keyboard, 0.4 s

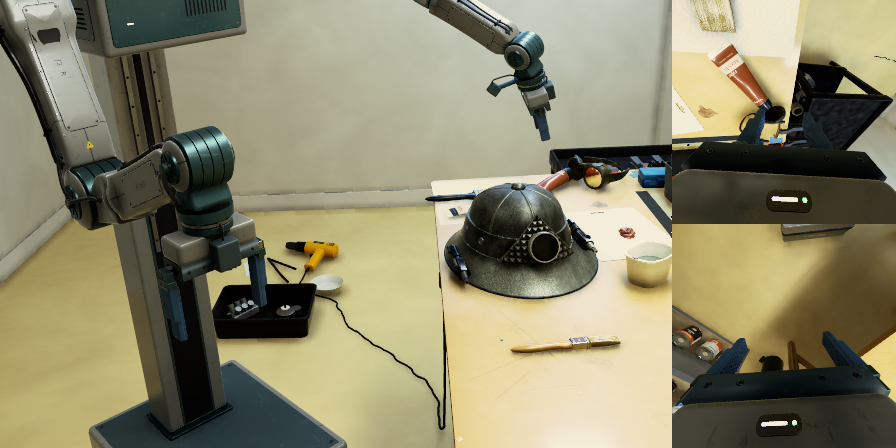R -184 467 835, 0 100 0, 77 0 64, 110. L 458 513 1709, 28 94 18, 3 -20 98, 54. Camera 648, -3 39 92, 100 7 0

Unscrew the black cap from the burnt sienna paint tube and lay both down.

L> a5 f19 s27 k2 q14 l8
